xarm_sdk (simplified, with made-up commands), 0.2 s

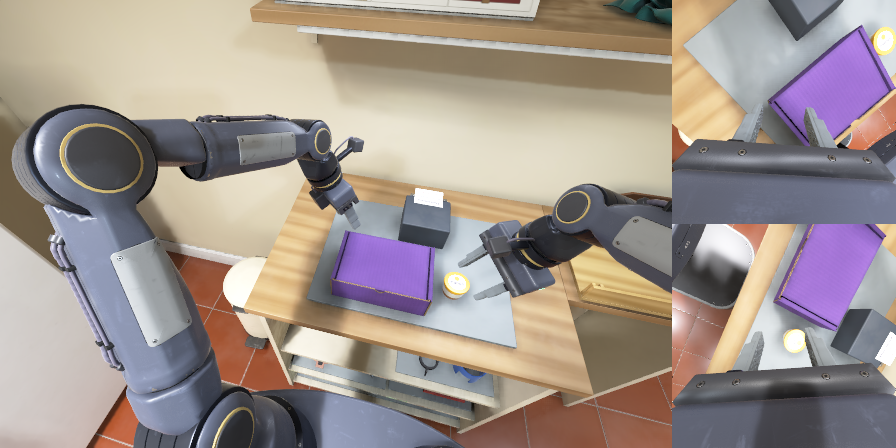R 393 -159 175, 8 34 -94, 83 50 25, 53. L 510 106 156, 14 -32 -94, -70 -70 13, 53. Base. Camera 48 18 662, 64 16 -75, 24 -97 0
right.set_servo_cartesian([393.0, -159.2, 175.4, 164.8, -14.3, 124.6])
right.set_gripper_position(411)
left.set_servo_cartesian([509.5, 106.3, 155.7, 171.9, -19.0, -42.2])
left.set_gripper_position(412)
base.move(0.0, 0.0, 0.0)

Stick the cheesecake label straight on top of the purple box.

right.set_servo_cartesian([384.2, -177.5, 189.4, 165.8, -15.4, 118.2])
left.set_servo_cartesian([561.8, 139.3, 149.2, 159.8, -19.6, -21.3])
base.move(-0.1, 0.0, 0.0)
